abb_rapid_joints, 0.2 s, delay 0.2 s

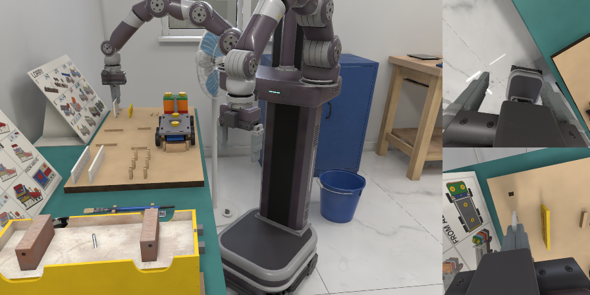R joints 56 50 16 68 0 46 79, 341 -605 82, 0 0 -100, -71 71 0, 5. L joints 0 36 22 77 0 44 0, 524 183 125, 0 0 -100, 0 -100 0, 94. Torso joints 713. Base. Camera 1187 648 483, -72 -57 -40, -62 78 1
T_ROB_R: MoveAbsJ [56.1,50.2,16.0,67.9,0.2,45.8,78.7], vmax, fine, tool0;
T_ROB_R: g_MoveTo 4.8;
T_ROB_L: MoveAbsJ [-0.5,36.5,22.0,77.0,0.0,44.5,0.5], vmax, fine, tool0;
T_ROB_L: g_MoveTo 94.0;
Set_torso [713.4];
Set_base [0.0,0.0,0.0];

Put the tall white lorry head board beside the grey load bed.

T_ROB_R: MoveAbsJ [49.3,42.8,17.6,74.2,0.1,45.1,71.8], vmax, fine, tool0;
T_ROB_R: g_MoveTo 0.4;
Set_base [-0.1,-0.1,0.0];
